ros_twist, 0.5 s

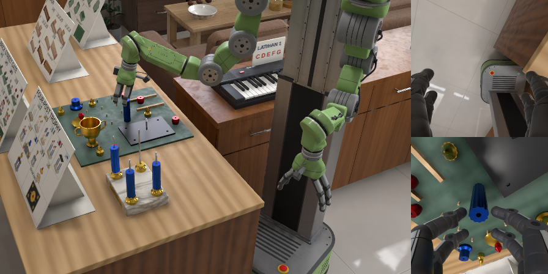R 330 -607 872, 12 -19 -98, 85 53 0, 34, tips 18 -25 146, 18 25 146, -18 25 146, -18 -25 146. L 384 251 908, 0 0 -100, 0 -100 0, 126, tips 18 74 147, 18 -74 147, -18 -74 147, -18 74 147. Base. Camera 1532 731 1956, -65 -49 -58, -63 78 4

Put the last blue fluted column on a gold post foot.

right_twist: {linear: {x: 0.000, y: 0.000, z: -0.017}, angular: {x: 0.00, y: 0.00, z: 0.00}}
right_gripper: {position: 0.032}
right_thumb: {thumb_x: 0.000, thumb_y: 0.005, thumb_z: 0.001}
right_index: {index_x: 0.000, index_y: -0.007, index_z: -0.001}
right_middle: {middle_x: 0.000, middle_y: -0.005, middle_z: 0.000}
right_ring: {ring_x: 0.000, ring_y: 0.005, ring_z: 0.000}
left_twist: {linear: {x: 0.000, y: 0.000, z: 0.000}, angular: {x: 0.00, y: 0.00, z: 0.00}}
left_gripper: {position: 0.126}
left_thumb: {thumb_x: 0.000, thumb_y: 0.000, thumb_z: 0.000}
left_index: {index_x: 0.000, index_y: 0.000, index_z: 0.000}
left_middle: {middle_x: 0.000, middle_y: 0.000, middle_z: 0.000}
left_ring: {ring_x: 0.000, ring_y: 0.000, ring_z: 0.000}
cmd_vel: {linear: {x: 0.000, y: 0.000}, angular: {z: 0.000}}
